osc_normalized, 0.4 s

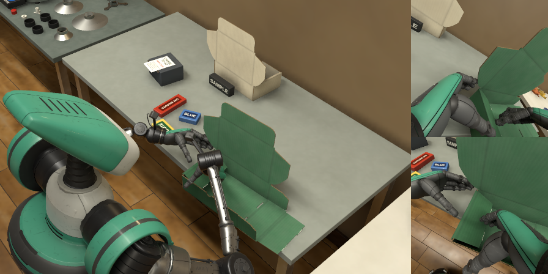R 476 55 855, -30 38 -88, 95 11 -27, 96, tips 15 -12 123, 21 105 125, 4 106 125, -12 107 121, -28 103 103. L 557 145 867, 11 -95 -28, -99 -12 4, 96, tips 15 11 123, 21 -107 123, 4 -106 125, -13 -106 122, -28 -104 102. Base. Camera -232 -795 2066, 48 56 -68, 76 -65 1

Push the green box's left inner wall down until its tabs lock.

[0.000, 0.000, 0.000, 0.000, 0.000, 0.000, -0.99, 0.000, 0.000, 0.000, 0.000, 0.000, 0.000, 0.000, 0.000, 0.000, 0.000, 0.000, 0.000, 0.000, 0.000, 0.000, -0.104, -0.035, -0.232, 0.286, -0.123, 0.044, -1.00, 0.002, 0.009, -0.005, -0.001, 0.021, 0.015, 0.000, 0.000, 0.000, 0.000, 0.000, 0.000, 0.000, 0.000, 0.000, 0.000, 0.000, 0.000]
